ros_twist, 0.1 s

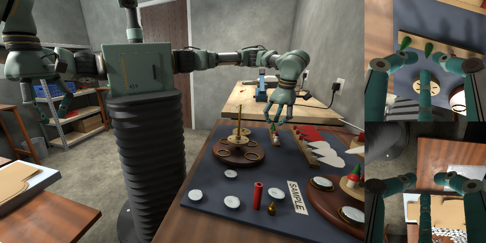R 350 -268 243, 0 0 -100, 41 -91 0, 31, tips 0 -23 146, 20 12 147, -20 12 146. L 331 516 83, -17 -1 -99, 98 5 -17, 26, tips 0 21 147, 18 -10 147, -18 -11 147. Base. Camera 832 -74 352, -89 29 -35, 33 94 -6

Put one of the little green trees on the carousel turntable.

right_twist: {linear: {x: 0.000, y: 0.000, z: 0.000}, angular: {x: 0.00, y: 0.00, z: 0.00}}
right_gripper: {position: 0.030}
right_thumb: {thumb_x: 0.000, thumb_y: 0.000, thumb_z: 0.000}
right_index: {index_x: 0.000, index_y: 0.000, index_z: 0.000}
right_middle: {middle_x: 0.000, middle_y: 0.000, middle_z: 0.000}
left_twist: {linear: {x: 0.003, y: 0.000, z: -0.072}, angular: {x: 0.00, y: 0.00, z: 0.00}}
left_gripper: {position: 0.026}
left_thumb: {thumb_x: 0.000, thumb_y: 0.000, thumb_z: 0.000}
left_index: {index_x: 0.000, index_y: 0.000, index_z: 0.000}
left_middle: {middle_x: 0.000, middle_y: 0.000, middle_z: 0.000}
cmd_vel: {linear: {x: 0.000, y: 0.000}, angular: {z: 0.00}}
